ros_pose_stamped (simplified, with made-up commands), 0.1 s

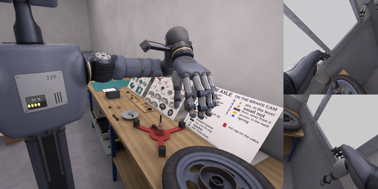R 480 -261 306, 22 13 -97, 84 48 25, 96, tips 15 -11 123, 21 105 125, 4 97 126, -13 96 124, -27 89 109. L 470 240 367, 21 -15 -97, -79 55 -26, 96, tips 15 12 123, 21 -106 124, 4 -106 125, -13 -107 122, -28 -104 102. Base. Camera 657 -71 523, -70 63 -34, 66 75 2
right_pose: {position: {x: 0.4797, y: -0.2606, z: 0.3058}, orientation: {x: 0.497, y: 0.858, z: 0.111, w: 0.064}}
right_gripper: {position: 0.0960}
right_thumb: {thumb_x: 0.0149, thumb_y: -0.0109, thumb_z: 0.1234}
right_index: {index_x: 0.0206, index_y: 0.1047, index_z: 0.1245}
right_middle: {middle_x: 0.0040, middle_y: 0.0975, middle_z: 0.1259}
right_ring: {ring_x: -0.0127, ring_y: 0.0956, ring_z: 0.1240}
right_little: {little_x: -0.0275, little_y: 0.0891, little_z: 0.1091}
left_pose: {position: {x: 0.4699, y: 0.2404, z: 0.3668}, orientation: {x: -0.459, y: 0.879, z: -0.115, w: 0.060}}
left_gripper: {position: 0.0960}
left_thumb: {thumb_x: 0.0151, thumb_y: 0.0120, thumb_z: 0.1231}
left_index: {index_x: 0.0211, index_y: -0.1057, index_z: 0.1242}
left_middle: {middle_x: 0.0040, middle_y: -0.1062, middle_z: 0.1253}
left_ring: {ring_x: -0.0125, ring_y: -0.1069, ring_z: 0.1215}
left_little: {little_x: -0.0281, little_y: -0.1044, little_z: 0.1022}
base: {forward: 0.0000, left: 0.0000, turn_left: 0.000}

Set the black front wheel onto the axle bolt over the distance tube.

right_pose: {position: {x: 0.4797, y: -0.2606, z: 0.3060}, orientation: {x: 0.497, y: 0.858, z: 0.111, w: 0.064}}
right_thumb: {thumb_x: 0.0149, thumb_y: -0.0121, thumb_z: 0.1231}
right_index: {index_x: 0.0214, index_y: 0.1061, index_z: 0.1245}
right_middle: {middle_x: 0.0043, middle_y: 0.1068, middle_z: 0.1257}
right_ring: {ring_x: -0.0127, ring_y: 0.1066, ring_z: 0.1220}
right_little: {little_x: -0.0275, little_y: 0.1011, little_z: 0.1041}
left_pose: {position: {x: 0.4698, y: 0.2403, z: 0.3668}, orientation: {x: -0.459, y: 0.879, z: -0.115, w: 0.060}}
